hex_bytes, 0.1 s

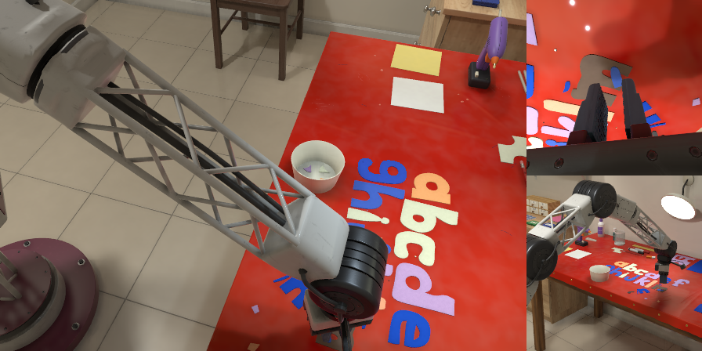R 112 693 258, 1 100 -1, -98 0 -19, 19. Camera 1507, 0 76 65, 100 0 0

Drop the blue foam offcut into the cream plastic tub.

7FD80B85D8028D97ECCB8
